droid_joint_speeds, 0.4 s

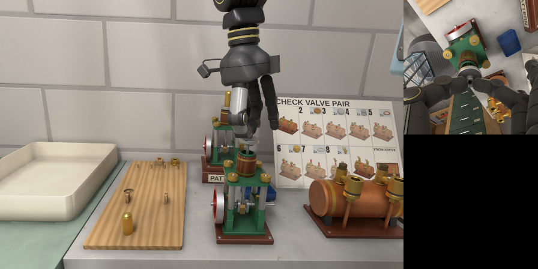R joints -62 40 -17 121 8 27 51, 438 366 231, 3 -15 -99, 98 -16 6, 6, tips 0 -17 158, 30 97 176, 0 13 161, -30 95 176. Torso joints 775. Base. Camera -63 310 376, 91 29 -29, 32 -95 4

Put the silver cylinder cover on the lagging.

[0.00, 0.02, 0.01, 0.00, 0.00, -0.01, 0.00, 1.00, 0.000, 0.000, 0.000, 0.000, 0.000, 0.000, 0.000, 0.000, 0.000, 0.000, 0.000, 0.000, 0.000, 0.000, 0.000, 0.000]
